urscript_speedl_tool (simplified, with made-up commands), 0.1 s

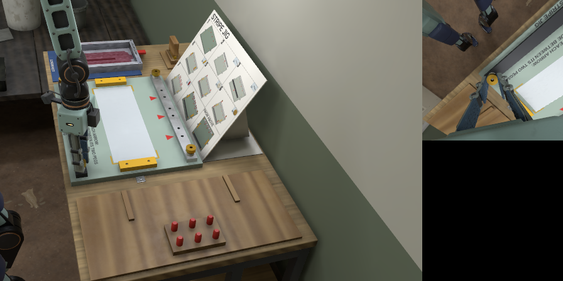R -233 880 951, 2 100 0, 14 0 99, 26. Base. Camera 943, 7 63 77, 99 -12 0

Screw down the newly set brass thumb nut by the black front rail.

speedl(in_tool([0.001, 0.003, 0.001, 0.03, -0.01, 2.17]), a=5)
rq_move(255)
set_base([0.000, 0.000, 0.00])
